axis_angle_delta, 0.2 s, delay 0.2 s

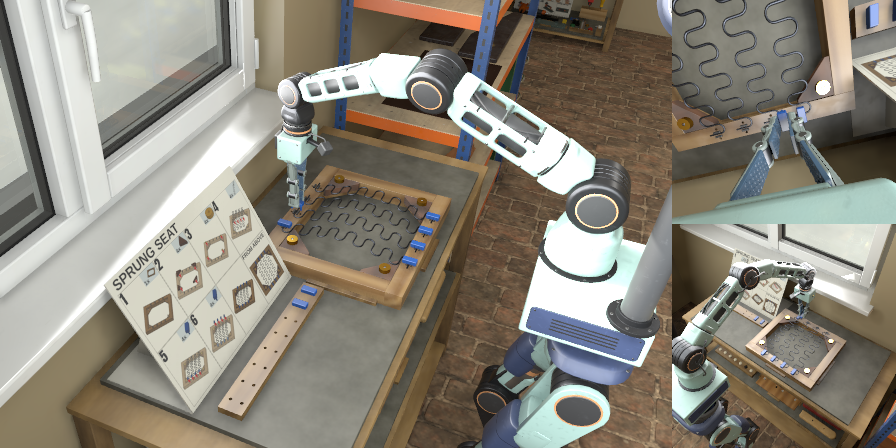R 675 -89 128, 0 0 -100, 0 100 0, 15. Base. Camera 115 1137 1070, 28 -75 -60, -92 -38 5

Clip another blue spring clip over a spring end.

position: 1.5 -2.9 -2.5; rotation: -0.38 -0.92 -0.07 0.4; gripper: 0.8
base: 0.0 0.0 0.0
